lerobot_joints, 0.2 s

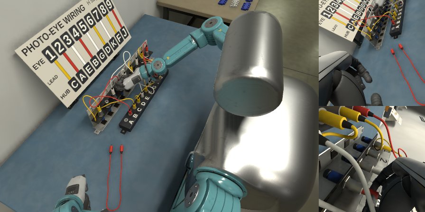R joints 80 51 -105 98 -39 -17 46, 607 -179 120, 91 -4 -41, 6 100 3, 1, tips 16 36 105, 19 57 108, 6 45 63. L joints 25 91 -23 125 97 -51 -14, 386 321 191, 0 0 -100, -70 72 0, 14, tips 17 -26 106, 18 -67 108, 6 -43 74. Torso joints 349. Base. Camera 101 389 909, 27 -54 -80, -90 -44 0
{"right_j1.pos": 79.8, "right_j2.pos": 50.7, "right_j3.pos": -105.3, "right_j4.pos": 98.4, "right_j5.pos": -38.6, "right_j6.pos": -16.6, "right_j7.pos": 46.1, "right_grip.pos": 1, "right_thumb_x.pos": 16.0, "right_thumb_y.pos": 35.8, "right_thumb_z.pos": 105.4, "right_index_x.pos": 18.7, "right_index_y.pos": 57.4, "right_index_z.pos": 107.5, "right_middle_x.pos": 6.0, "right_middle_y.pos": 45.3, "right_middle_z.pos": 63.0, "left_j1.pos": 25.4, "left_j2.pos": 91.0, "left_j3.pos": -23.3, "left_j4.pos": 125.5, "left_j5.pos": 97.1, "left_j6.pos": -50.5, "left_j7.pos": -13.8, "left_grip.pos": 15, "left_thumb_x.pos": 17.4, "left_thumb_y.pos": -26.2, "left_thumb_z.pos": 106.4, "left_index_x.pos": 17.7, "left_index_y.pos": -67.1, "left_index_z.pos": 107.6, "left_middle_x.pos": 6.3, "left_middle_y.pos": -43.4, "left_middle_z.pos": 73.9, "t1.pos": 349.4, "forward.pos": 0.0, "left.pos": 0.0, "turn_left.pos": 0.0}

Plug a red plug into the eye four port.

{"right_j1.pos": 79.4, "right_j2.pos": 50.5, "right_j3.pos": -105.5, "right_j4.pos": 97.7, "right_j5.pos": -39.0, "right_j6.pos": -16.4, "right_j7.pos": 46.0, "right_grip.pos": 0, "right_thumb_x.pos": 19.9, "right_thumb_y.pos": 56.1, "right_thumb_z.pos": 92.8, "right_index_x.pos": 22.8, "right_index_y.pos": 36.9, "right_index_z.pos": 93.4, "right_middle_x.pos": 6.0, "right_middle_y.pos": 45.4, "right_middle_z.pos": 63.0, "left_j1.pos": 25.7, "left_j2.pos": 90.2, "left_j3.pos": -22.9, "left_j4.pos": 125.3, "left_j5.pos": 96.7, "left_j6.pos": -51.5, "left_j7.pos": -13.5, "left_grip.pos": 15, "left_thumb_x.pos": 17.4, "left_thumb_y.pos": -26.9, "left_thumb_z.pos": 106.4, "left_index_x.pos": 17.6, "left_index_y.pos": -66.6, "left_index_z.pos": 107.3, "left_middle_x.pos": 6.3, "left_middle_y.pos": -43.4, "left_middle_z.pos": 74.0, "t1.pos": 348.9, "forward.pos": -0.1, "left.pos": -0.1, "turn_left.pos": 0.0}
